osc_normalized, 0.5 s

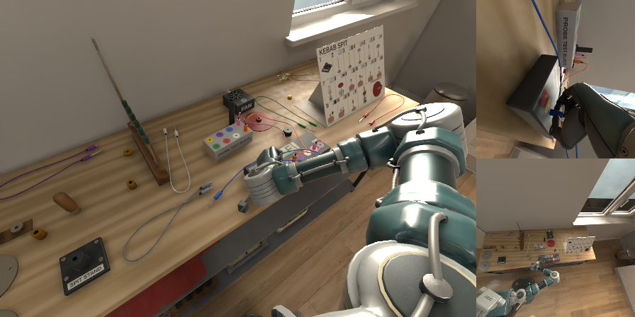R 429 -387 45, -5 -80 -60, 100 -6 0, 1, tips 15 35 105, 19 58 109, 7 45 63, -10 43 56, -22 42 51. Base. Camera 119 -44 596, 57 -33 -76, -51 -86 0

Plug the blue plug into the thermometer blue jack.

[-0.002, 0.007, 0.044, 0.000, 0.000, 0.000, 0.68, 0.005, -0.066, 0.013, -0.008, 0.084, 0.000, 0.000, -0.006, 0.031, 0.003, -0.023, 0.019, -0.003, 0.000, 0.018, 0.000, 0.000, 0.000]
